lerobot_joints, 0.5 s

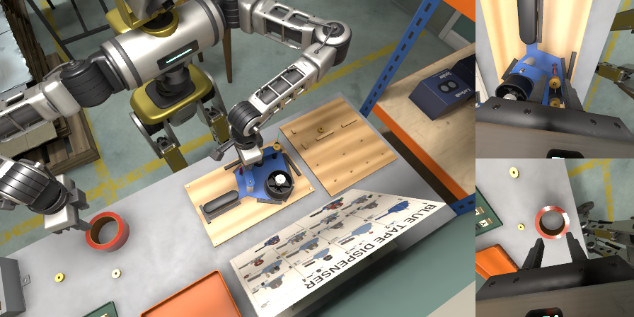R joints 112 103 -96 129 -84 105 -45, 264 -406 1005, 0 0 -100, -96 29 0, 44. L joints 94 19 -96 108 93 -84 163, 364 10 938, 0 -1 -100, -96 26 0, 32. Torso joints 402. Base. Camera 653 -209 1659, -38 26 -89, 61 79 -3
{"right_j1.pos": 112.2, "right_j2.pos": 102.5, "right_j3.pos": -96.1, "right_j4.pos": 129.2, "right_j5.pos": -83.8, "right_j6.pos": 105.0, "right_j7.pos": -45.5, "right_grip.pos": 40, "left_j1.pos": 94.1, "left_j2.pos": 18.7, "left_j3.pos": -95.9, "left_j4.pos": 107.6, "left_j5.pos": 92.5, "left_j6.pos": -83.8, "left_j7.pos": 163.3, "left_grip.pos": 29, "t1.pos": 401.8, "forward.pos": 0.0, "left.pos": 0.0, "turn_left.pos": 0.0}

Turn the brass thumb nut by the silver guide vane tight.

{"right_j1.pos": 112.0, "right_j2.pos": 102.6, "right_j3.pos": -96.4, "right_j4.pos": 129.3, "right_j5.pos": -84.1, "right_j6.pos": 104.6, "right_j7.pos": -45.6, "right_grip.pos": 40, "left_j1.pos": 93.4, "left_j2.pos": 18.9, "left_j3.pos": -95.6, "left_j4.pos": 107.6, "left_j5.pos": 92.1, "left_j6.pos": -83.8, "left_j7.pos": 139.6, "left_grip.pos": 14, "t1.pos": 403.8, "forward.pos": 0.0, "left.pos": 0.0, "turn_left.pos": 0.0}
